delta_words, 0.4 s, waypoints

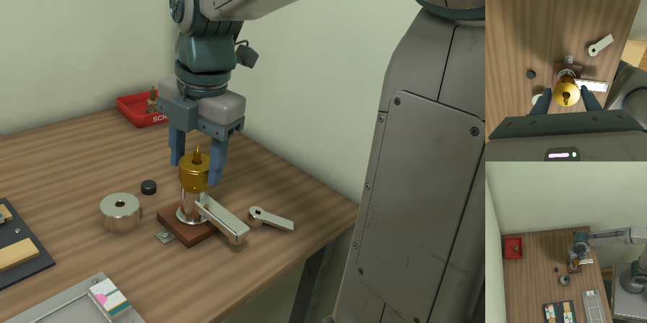R -26 342 503, -1 100 1, 83 1 -56, 57. Camera 452, 6 54 84, 99 -12 0

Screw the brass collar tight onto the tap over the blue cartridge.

R right 0 ccw 50
